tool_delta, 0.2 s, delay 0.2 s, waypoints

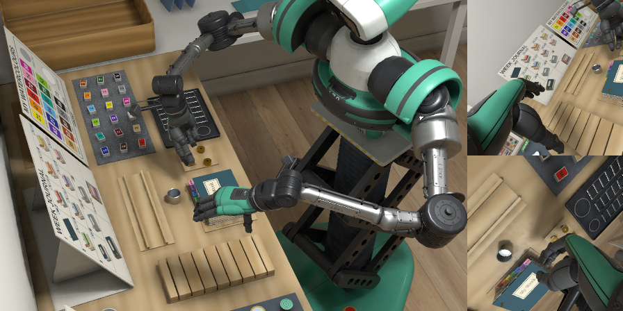R -108 1466 1481, 41 66 -63, -16 73 66, 13, tips 15 33 124, 24 61 126, 6 61 125, -10 41 65, -22 39 59. L -10 1347 1167, -21 98 8, 93 22 -29, 96, tips 15 12 123, 21 -106 124, 4 -106 125, -13 -107 122, -28 -104 102. Base. Camera 1553, 1 70 71, 100 -1 0

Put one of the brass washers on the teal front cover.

R506495488495499500501t500501500i500500500m501501500r500500500l500500499 L499500500500500499500 B500500500
